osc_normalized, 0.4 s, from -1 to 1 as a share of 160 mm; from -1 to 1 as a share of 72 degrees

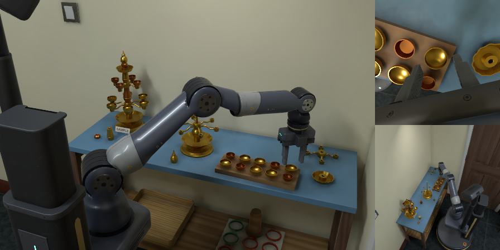R 450 -506 67, 0 0 -100, 54 -84 0, 50. Base. Camera -704 -574 774, 83 33 -46, 36 -93 -1

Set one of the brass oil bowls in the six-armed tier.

[0.000, 0.007, 0.000, 0.000, 0.000, 0.000, 0.09, 0.000, 0.000, 0.000]
